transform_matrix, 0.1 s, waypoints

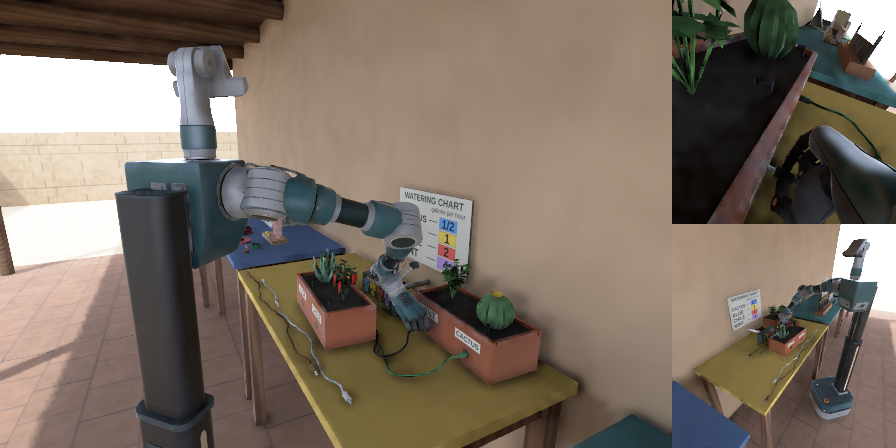R 480 -454 26, 25 -25 -94, -73 -69 -1, 2, tips 18 35 106, 18 57 107, 6 45 63, -10 43 55, -22 42 51. Base. Camera -608 -580 626, 91 35 -23, 36 -93 -1
matrix: 0.642 -0.725 0.249 0.480 -0.682 -0.688 -0.248 -0.454 0.351 -0.011 -0.936 0.026; gripper: 0.002; thumb: 0.018 0.035 0.106; index: 0.018 0.057 0.107; middle: 0.006 0.045 0.063; ring: -0.010 0.043 0.055; little: -0.022 0.042 0.051
base: 0.000 0.000 0.000

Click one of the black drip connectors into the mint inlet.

matrix: 0.640 -0.726 0.250 0.481 -0.685 -0.687 -0.241 -0.455 0.347 -0.017 -0.938 0.033; gripper: 0.000; thumb: 0.021 0.050 0.099; index: 0.021 0.042 0.096; ring: -0.010 0.042 0.056; little: -0.021 0.042 0.051
